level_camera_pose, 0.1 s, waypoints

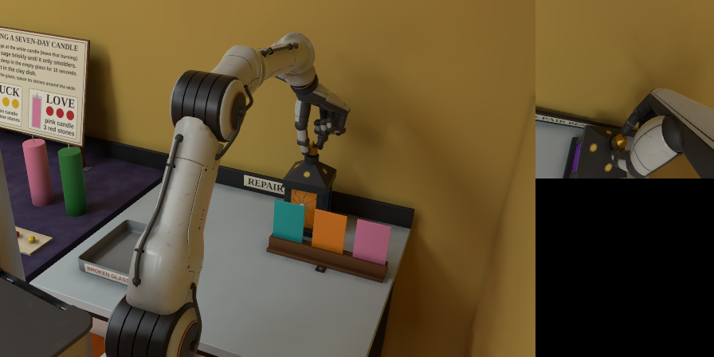R 141 567 1312, -1 100 0, 71 1 70, 17, tips 22 40 176, 22 94 178, 9 63 103, -14 57 93, -31 57 82. Base. Camera 1667, 2 45 89, 100 -4 0
R535642578499600500571501570017t500500500i500500500m500500500r500500500l500500500 B500500500

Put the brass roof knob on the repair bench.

R535642578499600499599501515017t500499500i500499500m500500501l501499502 B500501500
